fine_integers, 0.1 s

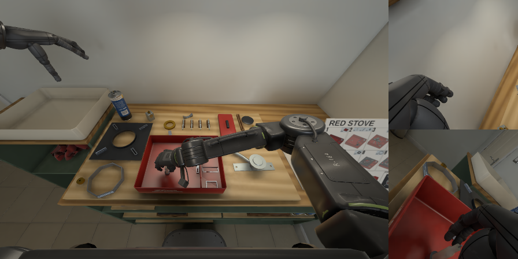R 359 112 80, 9 9 -99, 26 96 11, 26, tips 12 20 105, 21 59 106, 5 58 106, -8 34 55, -18 33 50. L 522 361 408, 26 -16 -95, -81 50 -31, 81, tips 13 10 103, 18 -89 104, 3 -90 105, -11 -90 102, -24 -88 86. Base. Head 0 48. Camera 132 2 567, 67 0 -74, 0 -100 0
35928,11232,8041,4117,30373,1589,2568,1231,2006,10483,2062,5857,10596,518,5811,10568,-819,3382,5509,-1812,3280,4964,52232,36118,40794,-14378,25935,-4092,8060,1264,1035,10330,1775,-8904,10425,334,-8954,10525,-1056,-9012,10210,-2365,-8788,8574,0,0,0,-5,8362

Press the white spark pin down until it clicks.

35935,11229,8680,4118,30373,1589,2619,1227,2018,10483,2059,5864,10594,515,5819,10565,-827,3445,5475,-1795,3286,5016,52252,36105,40787,-14386,25942,-4108,8060,1264,1035,10330,1775,-8904,10425,334,-8954,10525,-1056,-9012,10210,-2365,-8788,8574,-4,8,2,-12,8362
